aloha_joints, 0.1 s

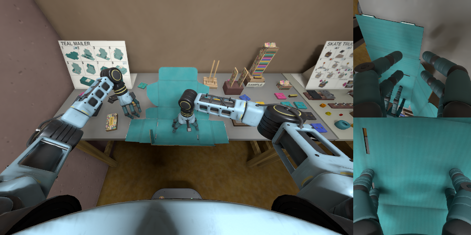R joints 69 21 -89 86 71 -82 -30, 465 -48 834, 0 0 -100, -10 99 0, 112, tips 19 -67 131, 19 66 131, -19 66 130, -19 -66 131. L joints 54 30 -44 62 72 -104 -154, 527 229 883, -24 -28 -93, 96 6 -26, 30, tips 18 23 132, 19 -23 131, -19 -23 131, -19 23 131. Torso joints 717. Base. Head 0 54. Camera 124 1 1407, 58 0 -81, 0 -100 0
[0.948, 0.532, -0.774, 1.083, 1.249, -1.807, -2.689, 0.27, 0.018, 0.023, 0.132, 0.019, -0.023, 0.131, -0.019, -0.023, 0.131, -0.019, 0.023, 0.131, 1.198, 0.375, -1.559, 1.499, 1.232, -1.425, -0.525, 1.00, 0.019, -0.067, 0.131, 0.019, 0.066, 0.131, -0.019, 0.066, 0.130, -0.019, -0.066, 0.131, 0.717, 0.000, 0.000, 0.000, -0.001, 0.949]

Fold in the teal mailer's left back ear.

[0.983, 0.438, -0.784, 0.911, 1.202, -1.709, -2.662, 0.27, 0.019, 0.024, 0.132, 0.019, -0.023, 0.131, -0.019, -0.023, 0.132, -0.019, 0.023, 0.131, 1.187, 0.373, -1.566, 1.487, 1.226, -1.410, -0.531, 1.00, 0.019, -0.065, 0.132, 0.019, 0.065, 0.131, -0.019, 0.067, 0.131, -0.019, -0.066, 0.131, 0.716, 0.000, 0.000, 0.000, -0.002, 0.949]
